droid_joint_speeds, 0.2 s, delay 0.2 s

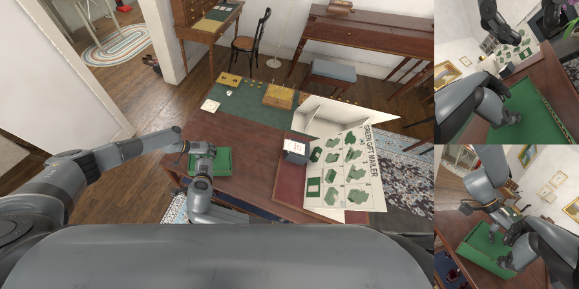R joints 3 14 -73 102 -42 -80 82, 376 63 996, 22 -1 -97, 97 -5 22, 31, tips 17 23 124, 26 71 124, 6 71 125, -15 71 121. L joints 40 40 -70 71 139 -37 -100, 492 42 901, 5 -40 -91, -9 91 -40, 35, tips 26 -19 124, 26 -70 125, 6 -71 125, -15 -71 121. Torso joints 883. Base. Head 0 58. Camera 117 0 1628, 53 0 -85, 0 -100 0

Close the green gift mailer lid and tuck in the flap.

[0.02, -0.02, 0.01, -0.02, 0.02, -0.01, -0.01, 0.67, 0.000, 0.000, 0.000, 0.000, 0.000, 0.000, 0.000, 0.000, 0.000, 0.000, 0.000, 0.000, 0.00, -0.02, 0.01, -0.04, 0.00, -0.03, -0.01, 0.62, -0.007, -0.004, 0.004, 0.000, 0.000, 0.000, 0.000, 0.000, 0.000, 0.000, 0.000, 0.000, 0.000, 0.000, 0.000, 0.00, 0.00, 0.00]
